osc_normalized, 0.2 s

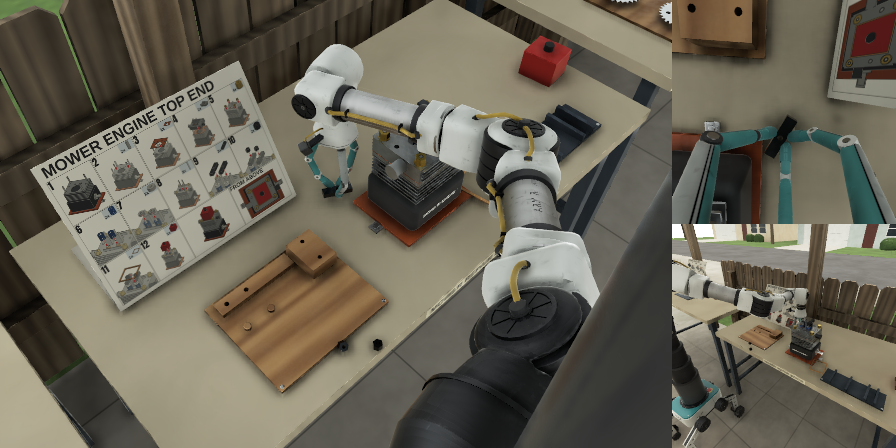R 569 -571 36, 0 0 -100, 84 -55 0, 13, tips 0 -17 199, 7 8 198, -8 7 197. Base. Camera 8 103 1024, 40 -48 -79, -77 -64 0

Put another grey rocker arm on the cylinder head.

[-0.027, -0.020, 0.276, 0.001, 0.002, -0.074, 1.00, 0.000, 0.000, 0.000, 0.009, 0.000, 0.000, 0.000, 0.000, 0.000, 0.000, 0.000, 0.000]
